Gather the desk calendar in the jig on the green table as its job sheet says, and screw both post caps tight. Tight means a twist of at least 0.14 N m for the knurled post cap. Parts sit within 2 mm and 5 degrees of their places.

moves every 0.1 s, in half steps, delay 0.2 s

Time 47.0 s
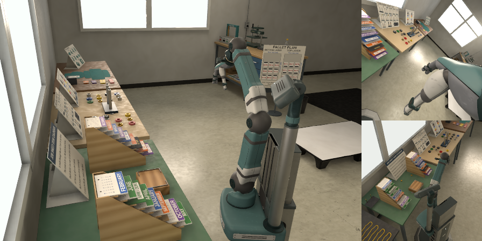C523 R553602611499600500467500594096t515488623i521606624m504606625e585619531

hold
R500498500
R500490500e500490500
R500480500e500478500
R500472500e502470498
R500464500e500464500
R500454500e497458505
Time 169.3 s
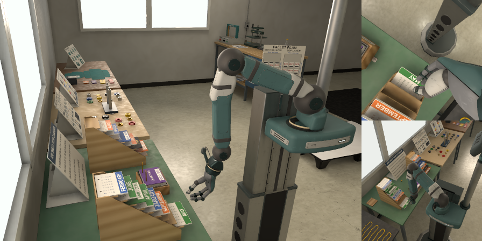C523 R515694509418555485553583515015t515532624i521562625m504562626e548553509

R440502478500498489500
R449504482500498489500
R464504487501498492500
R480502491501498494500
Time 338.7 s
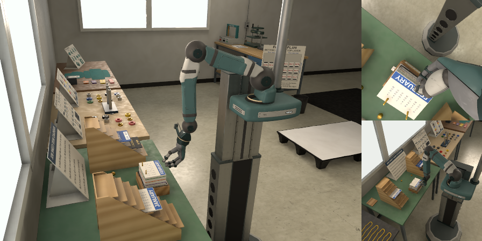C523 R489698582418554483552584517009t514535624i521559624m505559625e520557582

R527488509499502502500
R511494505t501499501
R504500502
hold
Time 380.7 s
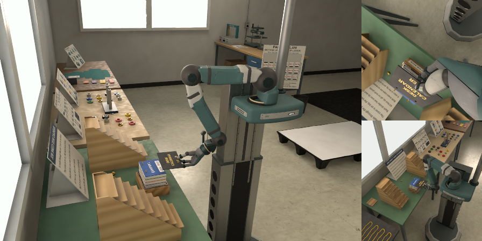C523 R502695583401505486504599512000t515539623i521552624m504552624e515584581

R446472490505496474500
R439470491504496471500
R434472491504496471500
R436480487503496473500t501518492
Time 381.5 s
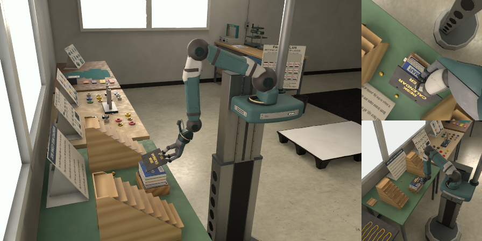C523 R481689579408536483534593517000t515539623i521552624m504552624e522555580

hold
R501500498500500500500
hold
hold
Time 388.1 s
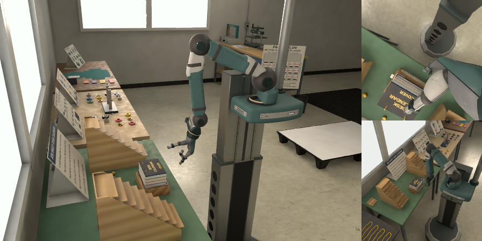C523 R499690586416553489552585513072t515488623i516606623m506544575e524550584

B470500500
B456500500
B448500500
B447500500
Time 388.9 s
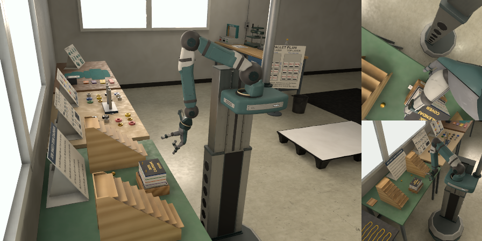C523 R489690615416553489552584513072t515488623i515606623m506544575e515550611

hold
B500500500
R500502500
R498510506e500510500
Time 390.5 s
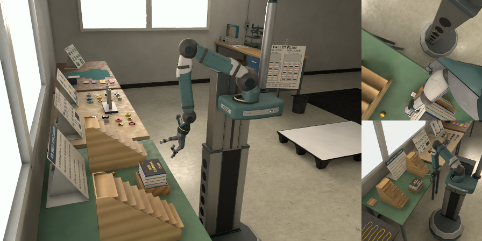C523 R487700619416553489552585513072t515488623i515606623m506544575e512560617

R488502502515462505500i500483501
R481502503524446506500t500512500i500488500
R480502502529436508500t500510500i500489500
R478502501532432507500t500512500i500488500
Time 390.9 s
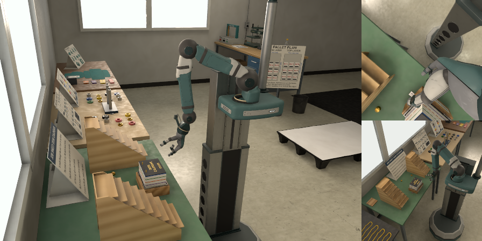C523 R485701619418553477546584529047t515504625i515588625m506544575e512561618

R478502501532432507500t500503500i500498500
R476502500534434506500t501509499i501493499m500500498
R476500500534434506500t500502500i500497500m500500499
R477500499534434506500t500503500m500500501
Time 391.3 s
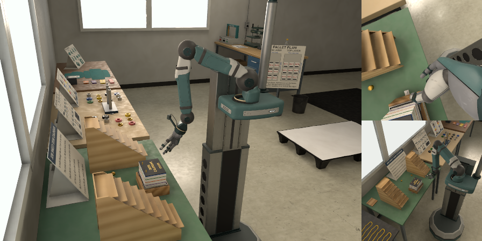C523 R481701618434558452517574565033t515514625i515579625m506544574e511563621

R476500494536434507500t500503500i500496500m500500501
R481500494528448506500t501512498i501488498m500500498
R491498496514476502500t500501500i500501500m500499500
Rm500500501
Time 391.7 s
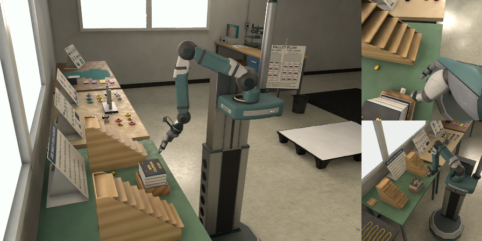C523 R477702617457569442477554581025t515519624i515573625m506544574e511563623

R500500500500500500500
Ri500502500
hold
R500500500500498500500
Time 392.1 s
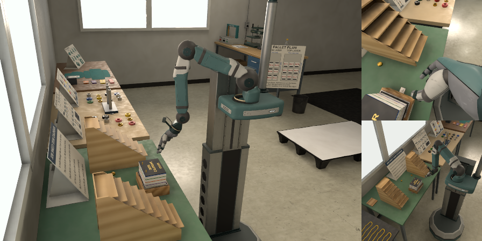C523 R476702617461571442472551581025t515519624i515575625m506544575e511563623

R493498497508484501500
R480496496518466503500
R472496494529450504500
R468494493535442504500
R465494489537438505500
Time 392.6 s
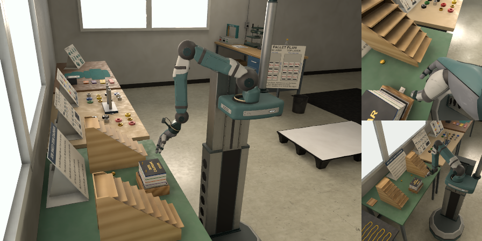C523 R474702616467575442461545581025t515519624i515575625m506544575e511563623

R465494489537438505500
R468494488537438505500
R468494488537438505500
R468494488539438506500
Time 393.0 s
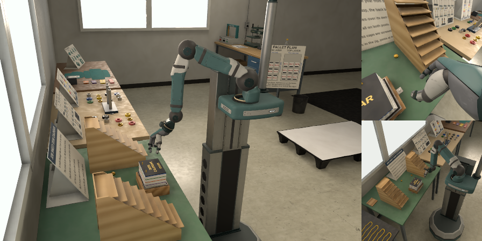C523 R468701615489588455426523563025t515519624i515575625m506544575e511562622

R469496487538440508500
R459504484536442507500
R444512483534446506500
R426522479524460504500
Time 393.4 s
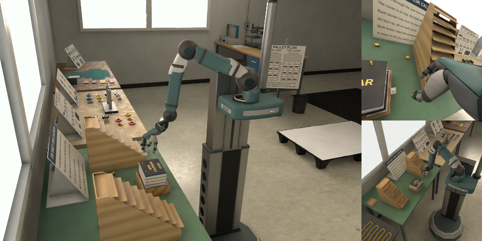C523 R461700614500598480404506527025t515519624i515575625m506544575e511562620

R415532479514478504500
R410536481506490502500
R408538482502496501500
R408538480499498502500
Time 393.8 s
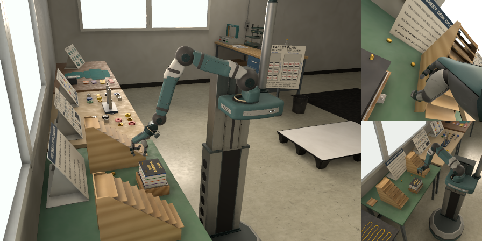C523 R446705611500600499400500498025t515519624i515575625m506544575e508571617

R410538481499498502500
R420534483
R432530486
R452520490499500502500
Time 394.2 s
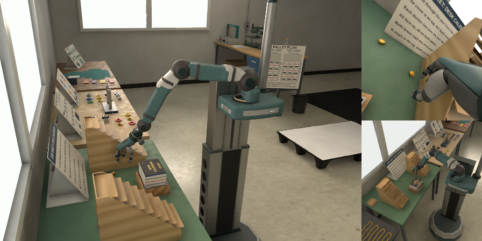C523 R426713607501600500400501494025t515519624i515575625m506544575e504588615

R472512494
R487506499
hold
hold
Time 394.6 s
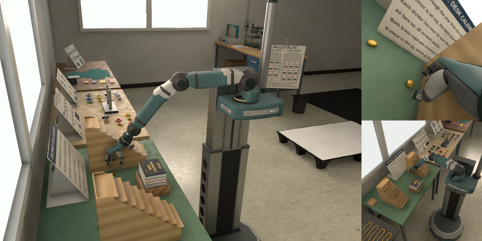C523 R415718604501600500400501493026t515519624i515575625m506544575e504601614

hold
hold
R494516493t500503500i500499500
R490534487500498500500t501509499i501492499m500500498
R492540488t500504500i500498500m500500499
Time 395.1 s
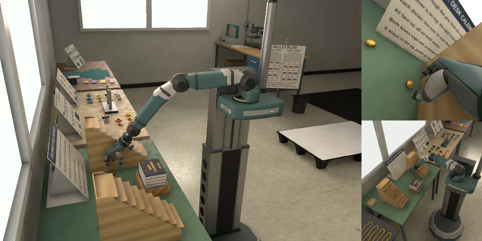C523 R414719604500600500400500494026t515519624i515575625m506544575e504602614

R495534491t501510498i501491499m500500498
R500528496t499497500i499502500m500500501
R501524498
R500514500t499494501i499504501
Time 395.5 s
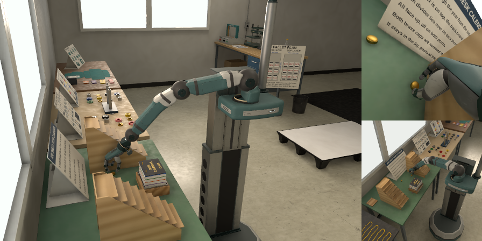C523 R413726602500600500400500493016t516526624i516570625m506544573e505613613

R500504500
hold
hold
hold
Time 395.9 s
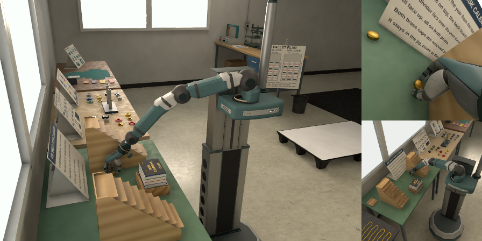C523 R413729602500600500400500493021t515522624i515572625m506544574e506617613

Rt500506500i500494500
hold
Rt500506500i500494500
Rt500505500i500494500
Rt500504500i500494500
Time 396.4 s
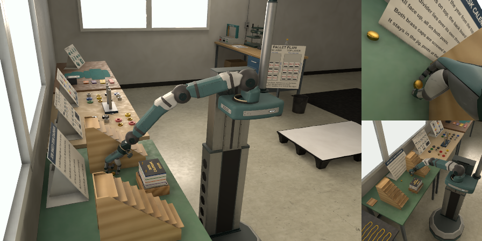C523 R413729602500600500400500493016t515525624i515569626m506544574e506617613

Rt500504500i500493500
Rt500503499i500495499
Rt501507498i502491497m500500498
Rt501512496i502488495m500500497
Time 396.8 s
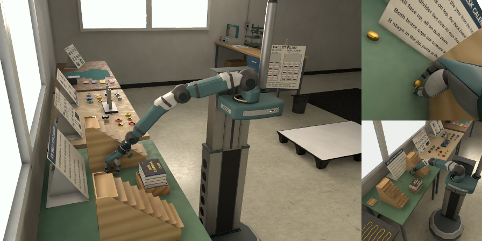C523 R413729602500600500400500493011t515529625i515565626m506544574e506617613

Ri502488496m500500497
R500490500502498501500t501513497m500500497
R500468500t501513497m500500497
R508446497i502488497m500500497
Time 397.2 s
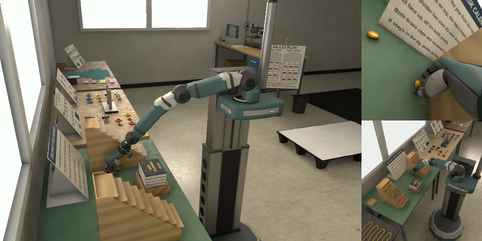C523 R413729602500600500400500493009t515529624i515563625m506544572e506617613

R521432492500498500500m500500497
R537424485
R550422480500496500500m500500497
R560426476501494498500
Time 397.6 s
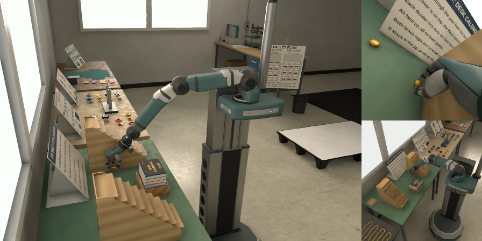C523 R414721601499600500400499492009t515530624i516563626m506544568e504602612

R566432474501494498500t502512497m500500497
R571438472499494497500
R577444468499494497500
R579452469501492498500m500501499
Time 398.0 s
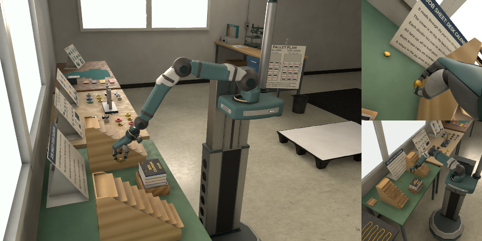C523 R427703596499600500401499487009t515530624i516563626m507544565e506579610

R577460468501492498500
R572470470501492498500
R565482471501492498500
R552492476501494498500
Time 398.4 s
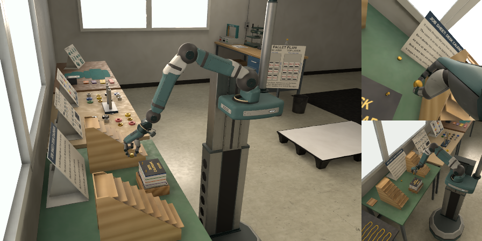C523 R444693590499600500402499482009t515530624i516563626m507545563e512562606

R535498485
R519502491500498500500
hold
hold
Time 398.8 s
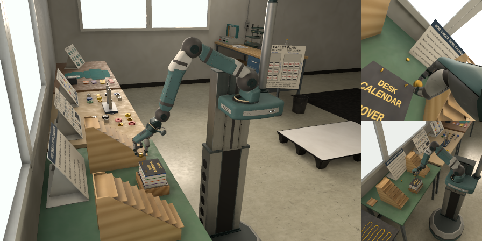C523 R455690586499600500403499477009t515530624i516563626m507545563e516556603

hold
hold
hold
R503508488499498497500t503512496
R505518478
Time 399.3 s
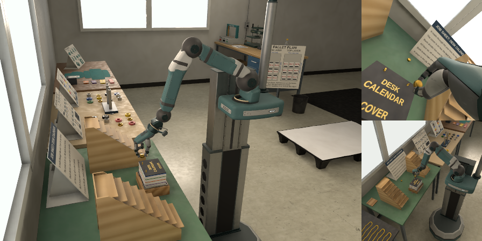C523 R456690585499600500403499477009t515530624i516563626m507545563e516556603

R504522480
R503520488500498500500
hold
R501502498
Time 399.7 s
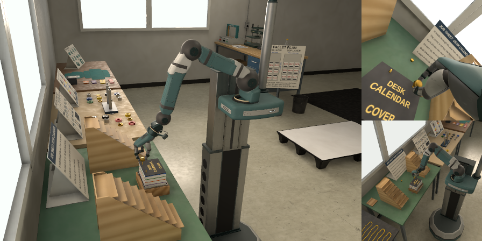C523 R457694582500600500403500476009t516530624i516563626m507545563e515559601

hold
hold
R500500500
R500504500
R498508499
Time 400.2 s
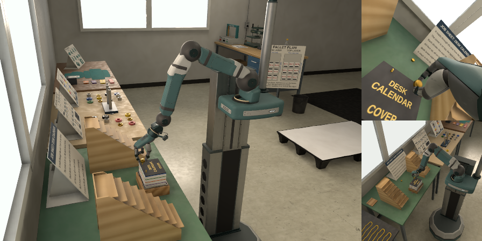C523 R457695581500600500403500475009t516530624i516563626m507545563e515560600

R498510499
R500510500
hold
hold
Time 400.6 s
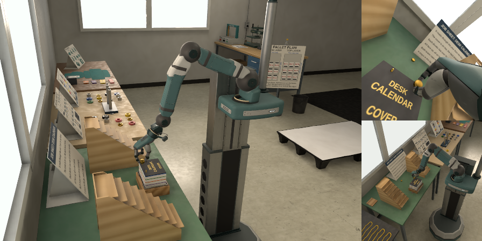C523 R456696581500600500403500475009t516530624i516563626m507545563e514562600

hold
Rt501511497i502489497m500500501
Rt500500499i500500499m500500502
Rt500495500i500505500m500500503
Rt496496500i503504500
R500500500t491499500i509501500m500500502
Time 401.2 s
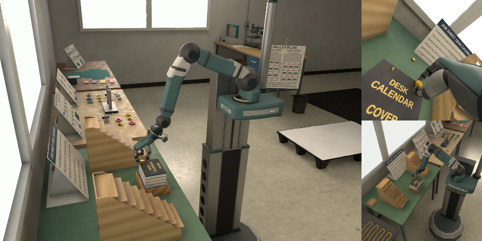C523 R457697581500600500403500475011t516529624i516564626m507545564e514562600

Rt486504500i513496500m500500502
Rt487507500i512493500
Rt494508500i505492500m500500502
Rt503511499i498490498
